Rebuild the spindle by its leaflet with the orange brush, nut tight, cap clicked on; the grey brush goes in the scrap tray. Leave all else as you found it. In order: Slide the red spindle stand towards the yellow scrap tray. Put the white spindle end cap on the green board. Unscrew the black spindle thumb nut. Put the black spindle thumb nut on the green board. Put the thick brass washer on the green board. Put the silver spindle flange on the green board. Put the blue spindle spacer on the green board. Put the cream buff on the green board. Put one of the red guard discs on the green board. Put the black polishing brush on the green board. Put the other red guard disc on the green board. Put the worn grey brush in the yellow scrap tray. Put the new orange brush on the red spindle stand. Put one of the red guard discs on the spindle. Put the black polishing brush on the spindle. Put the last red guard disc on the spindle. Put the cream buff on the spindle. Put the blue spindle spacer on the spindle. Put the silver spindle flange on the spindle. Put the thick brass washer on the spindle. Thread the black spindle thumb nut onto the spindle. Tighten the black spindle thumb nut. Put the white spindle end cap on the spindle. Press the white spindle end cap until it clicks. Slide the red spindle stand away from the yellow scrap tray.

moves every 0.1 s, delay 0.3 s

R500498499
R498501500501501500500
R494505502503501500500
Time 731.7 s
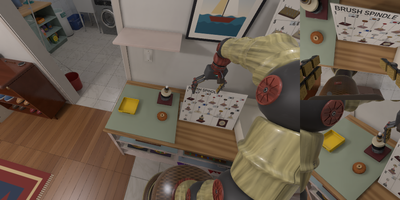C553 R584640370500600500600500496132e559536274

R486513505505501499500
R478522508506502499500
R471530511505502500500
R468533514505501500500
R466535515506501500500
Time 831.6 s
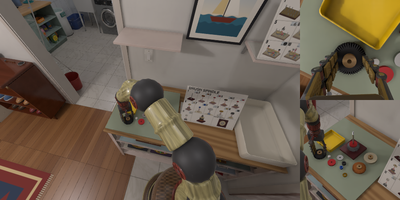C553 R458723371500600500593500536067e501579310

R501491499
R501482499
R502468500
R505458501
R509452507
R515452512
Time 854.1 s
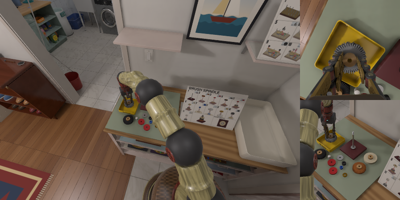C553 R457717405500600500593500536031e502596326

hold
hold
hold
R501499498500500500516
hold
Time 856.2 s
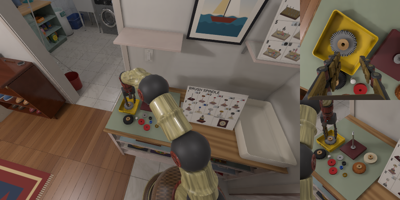C553 R467709395500600501593500536047e510578317

R546498471
R550498478
R554498488
R555498497
R555499503
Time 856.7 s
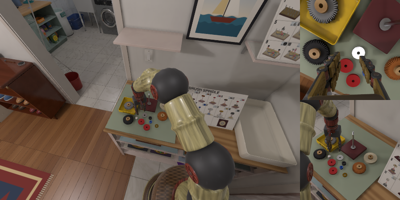C553 R489709378499600501593500536047e522565308

R555499506
R551501507
R543506506
R530512503
R515514502
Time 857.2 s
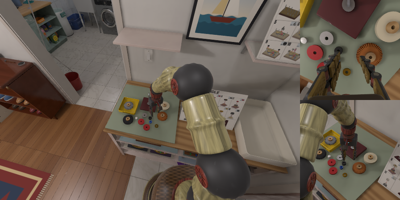C553 R518709378499600501593501536047e536563308

R505511500
R501505499
hold
hold
hold
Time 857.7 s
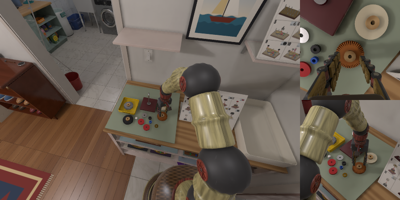C553 R528715379500600500593500536047e539566312

R501505499
R501512499
R501516499
R501514500
R501508499
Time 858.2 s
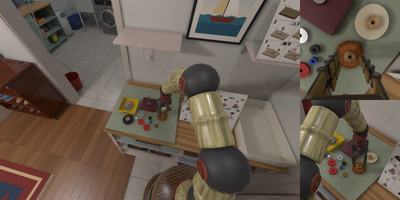C553 R528717379500600500593500536047e539568314

hold
hold
hold
hold
R501499499500500500477
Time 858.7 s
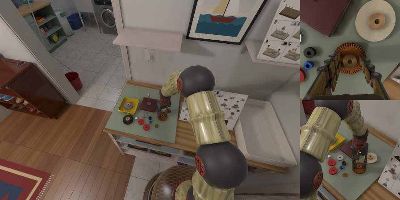C553 R528723379500600501593500536047e539570315

hold
hold
hold
hold
hold
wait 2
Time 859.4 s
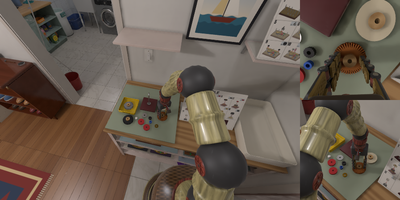C553 R528723379500600500593500536039e539571315

hold
hold
R501494499
R501487499
R501475500500500500490
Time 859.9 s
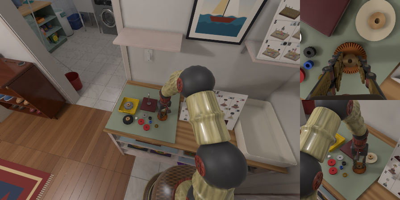C553 R528723379500600500593500536032e539571316

R500462500
R498453502
R495449505
R490449511
R485452516
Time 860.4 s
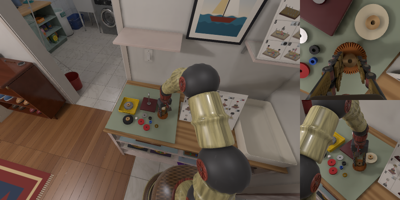C553 R528711379500600501593499536032e539562308

R480456521
R477459524
R474465527
R470474530
R468486532
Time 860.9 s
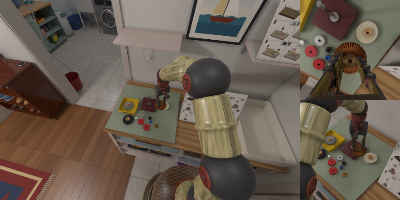C553 R520686388500600500593500536032e537556304

R468496533
R475501527
R483501517
R492498508
hold
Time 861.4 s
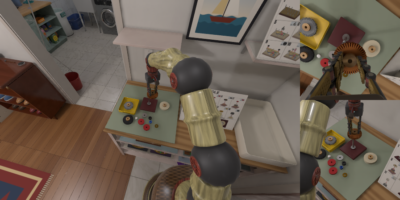C553 R504677405501600499593500536032e529564314

hold
hold
hold
R500501499
R500504499501500499500
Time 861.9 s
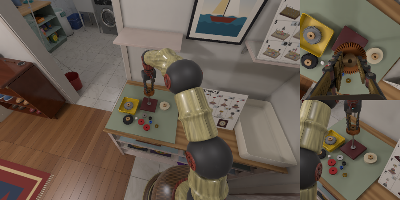C553 R500677408500600500593500536032e528565316

R500506498
R500505498501500499500
R501502499500500499500
R501500499
hold
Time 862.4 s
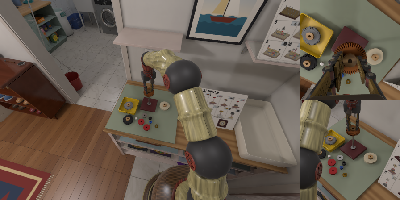C553 R500680408501600501593499536032e527566316

hold
hold
hold
R501497498
hold
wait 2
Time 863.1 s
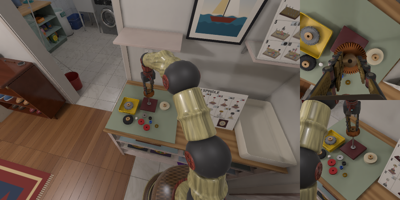C553 R500681408502600501593498536032e527567316

R501504498
R500510498
R500514498
R500515498
R501524498500500502500
R502534498499500503500
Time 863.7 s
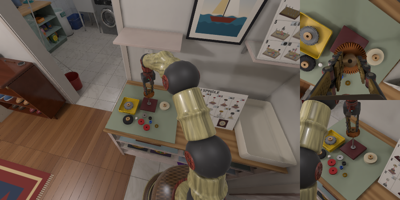C553 R500684408502600501593497536032e526568317

R502539498
R501540498
R501539498
R501536497
R501526497
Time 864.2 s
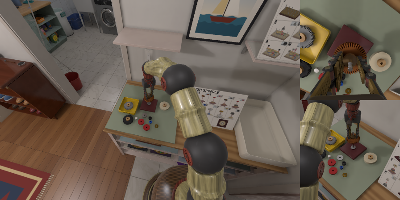C553 R500701408500600500593500536032e526577323

R501513498
R500504498
hold
hold
R500499499500500500536
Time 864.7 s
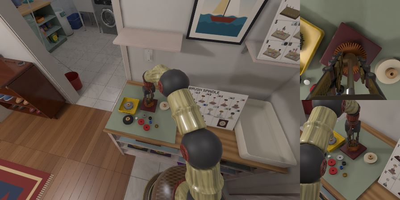C553 R500715408500600500593500536031e525583326

hold
hold
hold
hold
hold
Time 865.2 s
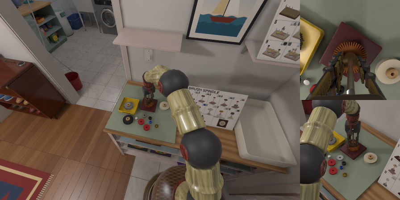C553 R500716408500600500593500536034e524584327

R502497499
hold
R501495499
R501490499
R501478499
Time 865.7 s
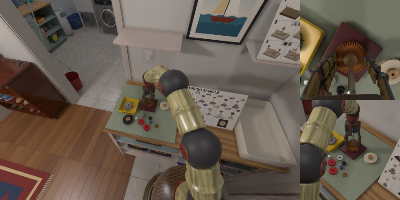C553 R500715408500600500593500536067e525583327

R501466499
R501456499
R501452499
R501450499
R501451499
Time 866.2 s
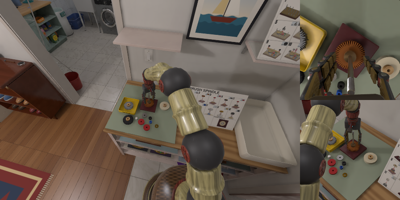C553 R500705408500600500593500536067e526576322

R501458495
R500470486
R498482473
R497491458
R497499449
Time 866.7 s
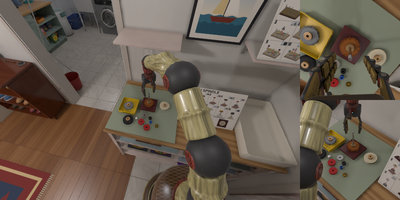C553 R500682407500600500593500536067e528565314

R497505446
R497513447
R497519450
R497525452
R497528454
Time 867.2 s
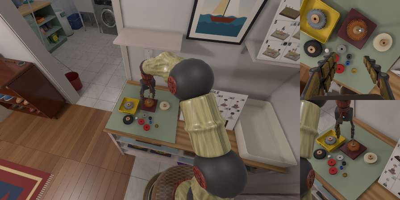C553 R498681384500600501593500536067e529554299

R498533458
R499539465
R499544474
R500545485
R501539492
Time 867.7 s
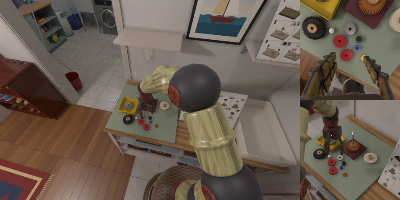C553 R496697360500600500593499536067e526554294

R501526496
R501512498
R501503498
hold
hold
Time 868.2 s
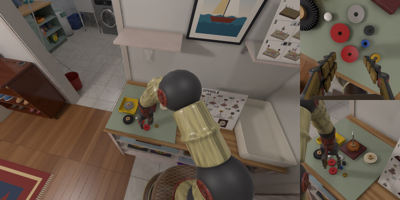C553 R496717354500600500593500536067e522562300

hold
hold
hold
R501499500
hold
hold
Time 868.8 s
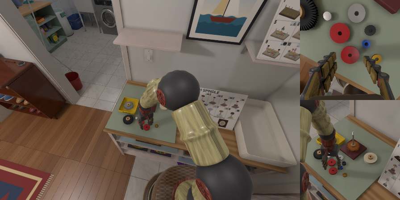C553 R495718354500600500593500536067e522563301

hold
R501507499
R501516500
R501521500
R501518500
R501510499
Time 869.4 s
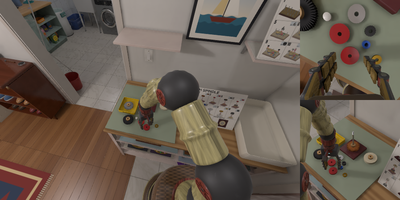C553 R496721355500600500593500536067e521565303

R501502499
hold
hold
R501499499500500500476
hold
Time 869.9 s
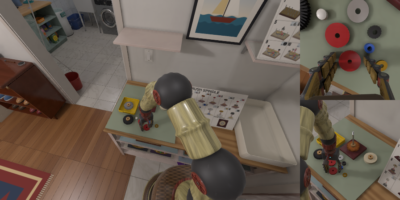C553 R495727355500600500593500536067e520569306

hold
hold
hold
hold
hold
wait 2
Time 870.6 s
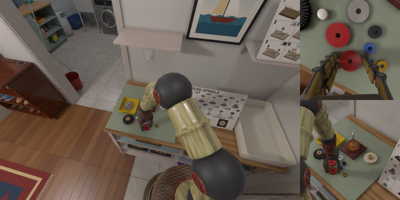C553 R495727355500600500593500536053e520569306

hold
R502499499
R502493499
R502483499
R500468500
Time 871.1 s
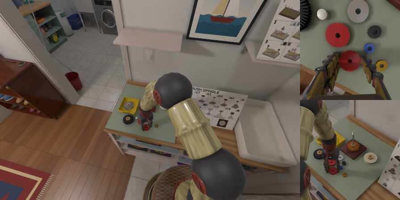C553 R495727355500600500593500536052e520569306

R501458502
R501452509
R502452516
R503455526
R504460533
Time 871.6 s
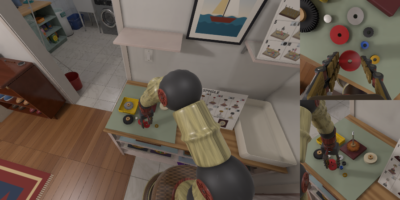C553 R496711357500600501593500536052e524559298

R504464538
R504468540
R504470542
R505472542
R505479545
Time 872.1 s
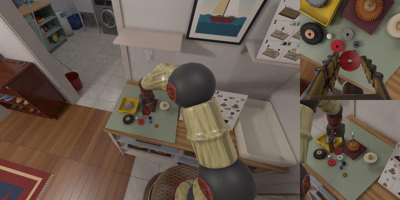C553 R497690374500600499593500536052e528555299

R505487547
R505495546
R504499542
R504501530
R503500517
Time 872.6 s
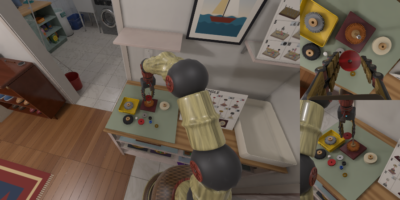C553 R499681399500600499593500536052e528562311

R502498506
hold
hold
hold
hold
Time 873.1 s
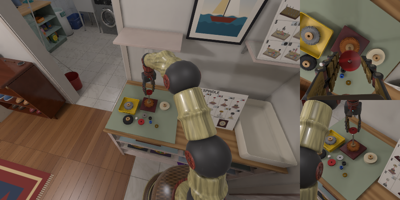C553 R500682408500600500593500536052e528567317

hold
R500500499501500499500
R500503499502500497500
R500505499502500497500
R499505499501500497500
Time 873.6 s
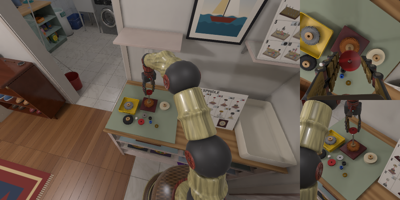C553 R500682408500600500593499536052e528567317

R500502499
R501500499
hold
hold
hold
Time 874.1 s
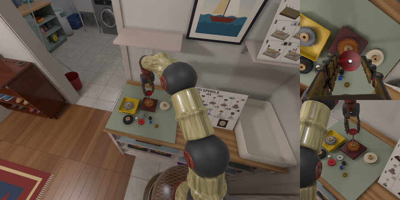C553 R500685408505600502593495536052e526569317

hold
R501498498
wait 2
R501503498
R500509498
R500514498
R500516498
R501521498499500503500
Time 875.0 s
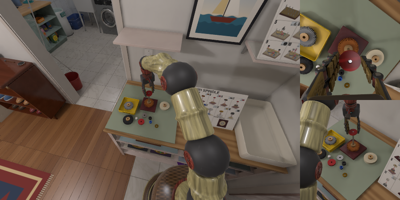C553 R500687408505600502593495536052e525569318

R502527498498500505500
R502530499499500504500
R501530499
R500528498
R500526498
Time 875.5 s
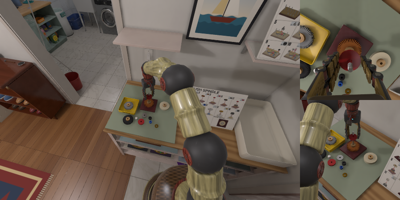C553 R500700408500600500593500536051e526576322

R500520498
R500512499
hold
hold
R500499499500500501511
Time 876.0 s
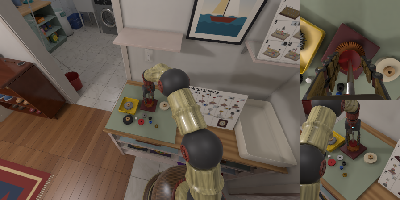C553 R500713408500600500593499536051e525582326

hold
hold
hold
R501497499
hold
hold
